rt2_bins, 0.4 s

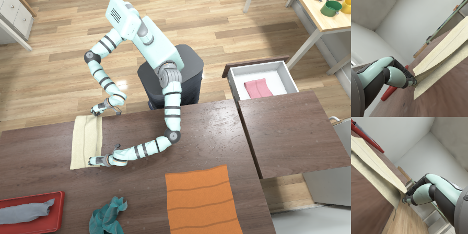R 586 81 829, 57 -15 -81, 78 -21 59, 0, tips 11 32 106, 14 41 105, 3 41 106. L 708 348 829, 53 -25 -81, -73 35 -59, 0, tips 13 -34 105, 14 -42 105, 4 -38 105. Base. Camera 360 721 1756, -18 -35 -92, -84 54 -4

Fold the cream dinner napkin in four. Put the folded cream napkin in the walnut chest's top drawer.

0 126 129 128 128 128 128 255 128 127 128 128 128 128 128 129 128 126 130 128 128 128 128 255 128 129 128 128 128 128 128 127 128 128 128 128
